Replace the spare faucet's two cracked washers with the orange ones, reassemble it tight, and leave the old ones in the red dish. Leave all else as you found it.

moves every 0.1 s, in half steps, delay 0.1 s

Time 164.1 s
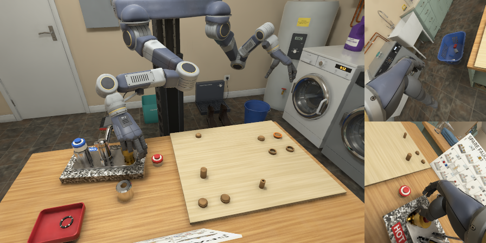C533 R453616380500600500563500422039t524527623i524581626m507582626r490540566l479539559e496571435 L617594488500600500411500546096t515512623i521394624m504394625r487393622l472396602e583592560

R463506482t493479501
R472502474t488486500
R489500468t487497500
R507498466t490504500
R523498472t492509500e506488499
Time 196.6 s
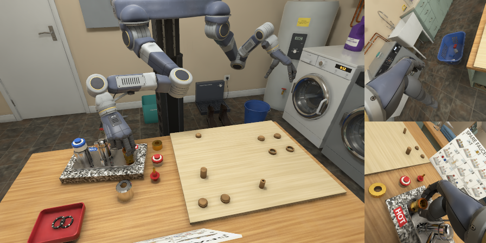C533 R445617383500600500562500422031t515522625i524568626m506567626r490543556l478542551e491576433 L617594487500600500411500546096t515512623i521394624m504394625r487393622l472396602e583592560

Rt500496500i500504500m500504500
Rt500496500i500507500m500508500r500498504l501498502
Rl500499503
R498498500t500499500i500503500r500498507l500498505
R503486497r500500504
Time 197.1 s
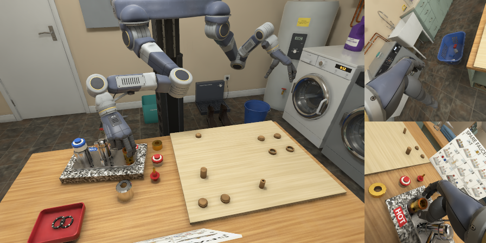C533 R444617382500600500562500422043t515518625i524576626m506576626r490541560l478540554e491576433 L617594487500600500411500546096t515512623i521394624m504394625r487393622l472396602e583592560

R512474491r500500504
R534476476r500500502l501500502e520478506
R553488462m500500499r500500502e528478514
R567498450r500500502l500500502e529484520
R570504447l500500502e525488519
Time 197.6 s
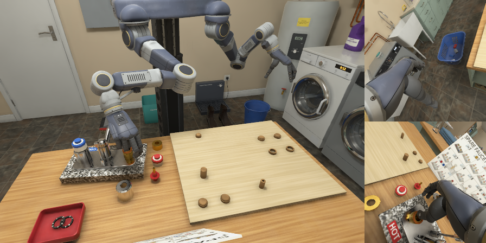C533 R456613374500600500562500422043t515518625i524576626m506576625r490541565l479539558e496572435 L617594487500600500411500546096t515512623i521394624m504394625r487393622l472396602e583592560

R568506448r500499501e520490518
R563512453e516494515
R546516467
R525518482
R508512492
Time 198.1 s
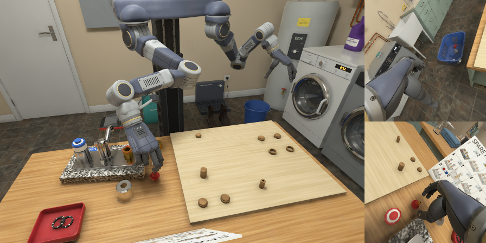C533 R470617363500600500562500422043t515518625i524576626m506576625r490540566l479539560e500570439 L617594487500600500411500546096t515512623i521394624m504394625r487393622l472396602e583592560

hold
hold
hold
hold
R498522502t500505500i500495500m500496500
R498542502
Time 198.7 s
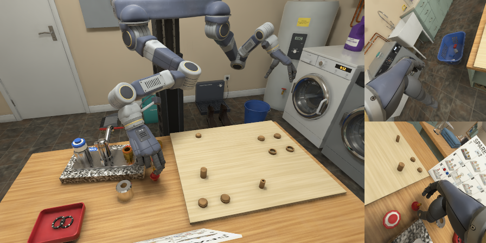C533 R471619363500600500562500422041t515519625i524575626m506575625r490540566l479539560e500572439 L617594487500600500411500546096t515512623i521394624m504394625r487393622l472396602e583592560

R498544502t500505500i500494500m500496500
R498534502t500505500i500494500m500496500
R498520502t500505500i500494500m500496501e498502500
Rt500505500i500494500m500496501
Rt500505500i500494500m500495500
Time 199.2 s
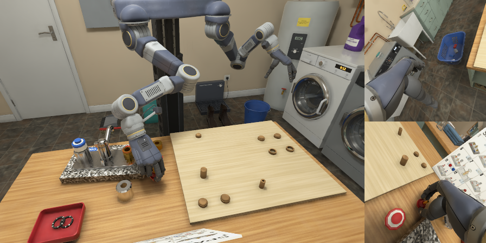C533 R471627363500600500563500422025t515527625i524565626m506569626r490540566l479539560e499574441 L617594487500600500411500546096t515512623i521394624m504394625r487393622l472396602e583592560

Rt500505500i500494500m500494500
Rt500505500i500494500m500494500
Rt500505500i500494500m500494500
Rt500503500i500493500m500494500
Rt500500499i500499499m500494499
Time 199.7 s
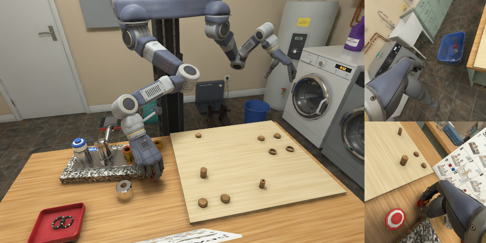C533 R471627363500600500562500422012t515532625i525557627m506560626r490540566l479539560e499574441 L617594487500600500411500546096t515512623i521394624m504394625r487393622l472396602e583592560

Rt500506499i499496499m500498499
Rt501513497i498495498m500497498r500500498l500500498
Rt501516496i498493498m500497498r500500497
R498496500t501514496m500495497r500500497l501500497
R495478503i499492497r500500497
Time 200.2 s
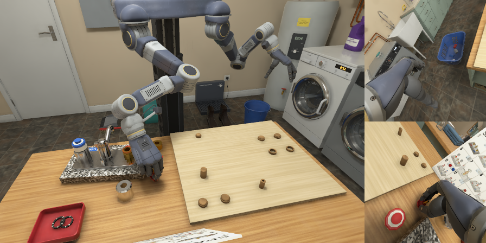C533 R471627363500600500562500422010t514533625i524557626m506559626r490540563l479539557e499574440 L617594487500600500411500546096t515512623i521394624m504394625r487393622l472396602e583592560

R490456508t502512496r500500497l501501498
R470440521r500500497l501500498
R449434538r500500497l500500498e498480482
R433438550t502514496m500494498l500500498e492480475
R426446553t502515495i497492497r500501497l500500498e483486469
